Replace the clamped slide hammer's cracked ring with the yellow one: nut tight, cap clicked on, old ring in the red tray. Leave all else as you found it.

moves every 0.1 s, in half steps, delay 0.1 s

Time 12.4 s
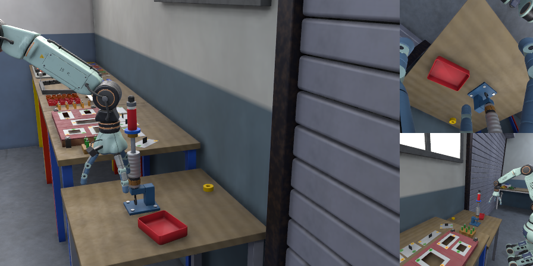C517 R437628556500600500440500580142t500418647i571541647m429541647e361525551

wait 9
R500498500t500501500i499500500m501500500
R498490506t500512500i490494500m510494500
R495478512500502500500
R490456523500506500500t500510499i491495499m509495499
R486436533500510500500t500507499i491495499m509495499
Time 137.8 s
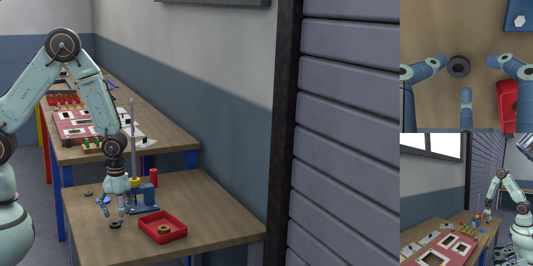C517 R432678597500600500599500486059t500462647i533519647m468519647e398536597

hold
R500506500
R500514500t500501500i499499500m502499500
R500522500t500505499i495497499m506496498
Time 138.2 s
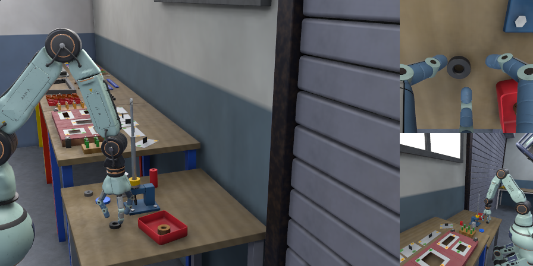C517 R432679597500600500599500486059t500462647i533519647m468519647e398536597

R500528500t500501500i499500500m501499500
R500524500i499500500
R500516500t500499500
R500508500
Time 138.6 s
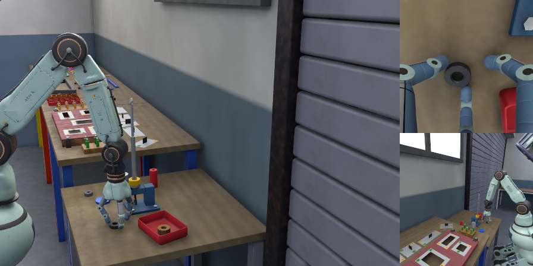C517 R432684597500600500599500486055t500464647i531518646m470517647e402540598

hold
Rm499501500
Rt500504500i496498500m504498500
hold
Rt500504500
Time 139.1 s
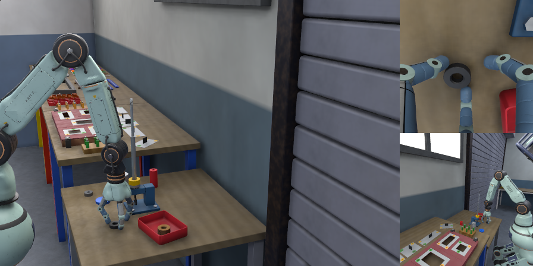C517 R432684597500600500599500486052t500466646i530517646m470517647e403540598

Rt500504500i496498500m504498500
Rt500504500i496498500m504498500
Rt500499500i496498500m504498500
Rt500502499i498498499m504497499
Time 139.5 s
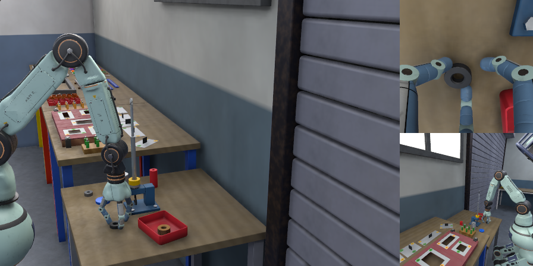C517 R432684597500600500599500486045t500470647i525515646m473516647e403540598

Rt500505498i496497498m507496497
hold
Rt500506499i496498499m506495498
hold
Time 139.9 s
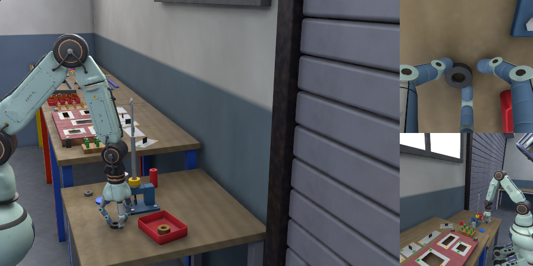C517 R432685597500600500599500486040t500470646i521512645m476516646e403541598

Rm504494499
hold
R500498500
R500488500
R500472500
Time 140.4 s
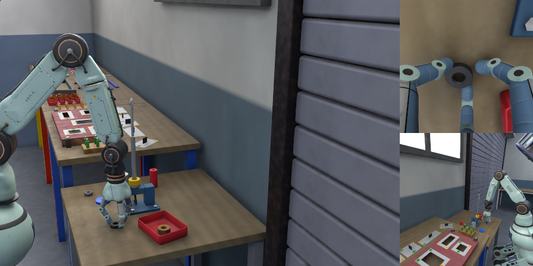C517 R432684597500600500599500486038t500471646i519511644m475516646e403540598

R502444502500498500500m504493498
R502418506500494500500
R499402510500486500500
R499392514500478500500
